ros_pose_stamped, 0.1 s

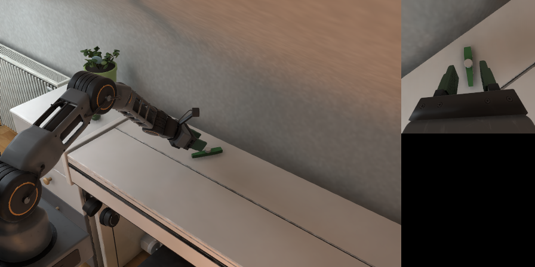R 729 14 847, 70 -38 -60, -48 -88 0, 46. Camera -235 -812 1761, 63 53 -57, 64 -76 0
pose: {position: {x: 0.7295, y: 0.0138, z: 0.8468}, orientation: {x: 0.867, y: -0.222, z: 0.432, w: 0.108}}
gripper: {position: 0.0456}

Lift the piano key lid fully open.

pose: {position: {x: 0.6842, y: 0.0343, z: 0.8607}, orientation: {x: 0.873, y: -0.200, z: 0.434, w: 0.097}}
gripper: {position: 0.0366}
